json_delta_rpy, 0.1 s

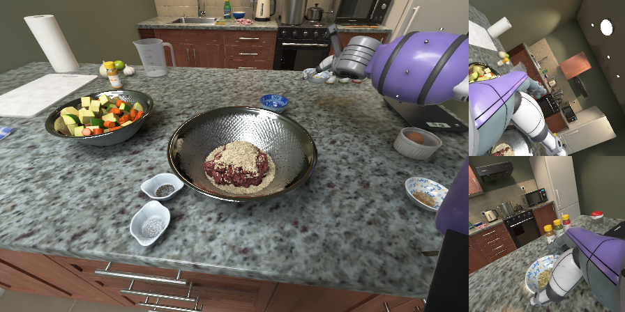R 509 -673 134, 78 -11 -61, -6 -99 11, 85, tips 16 0 124, 21 106 124, 3 96 126, -14 121 117. L 427 40 418, -12 -99 9, -99 13 9, 96, tips 15 12 123, 21 -106 124, 4 -106 125, -13 -107 122. Camera 165 -53 361, 58 -47 -67, -63 -78 0

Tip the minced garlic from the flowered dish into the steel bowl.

{"right": {"position": {"x": -4.2, "y": 22.3, "z": 4.9}, "rotation": {"roll": -0.1, "pitch": 0.0, "yaw": 3.4}, "grip": 0.73}}
